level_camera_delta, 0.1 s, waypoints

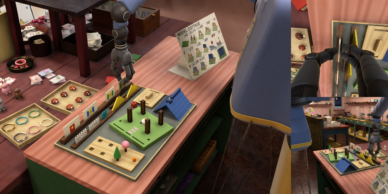R -119 1014 1643, 0 100 0, 86 0 -51, 9, tips 0 -16 177, 15 15 178, -15 15 178. Camera 1107, 0 57 82, 100 0 0

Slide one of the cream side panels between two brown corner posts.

R500499501500501500492t500507500i500493500m500493500
